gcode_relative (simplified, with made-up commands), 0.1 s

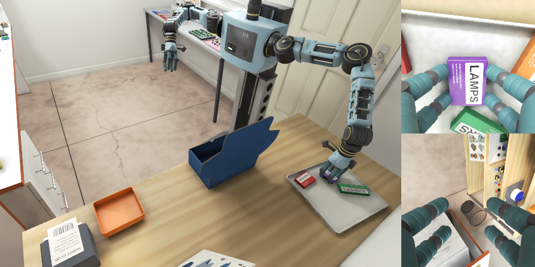R 380 -240 952, 35 45 -82, 18 83 53, 40, tips 19 -28 131, 19 28 131, -19 27 131, -19 -28 131. L 215 672 800, 0 0 -100, -99 17 0, 35, tips 18 25 130, 19 -27 131, -19 -26 131, -19 25 130. Base. Camera 1030 749 1513, -51 -55 -66, -76 64 5

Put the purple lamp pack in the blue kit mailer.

T1 G91 G1 X0.0 Y0.0 Z0.0 A0.0 B0.0 C0.0 S40.0
T2 G91 G1 X0.1 Y-0.2 Z12.2 A0.0 B0.0 C0.0 S20.6
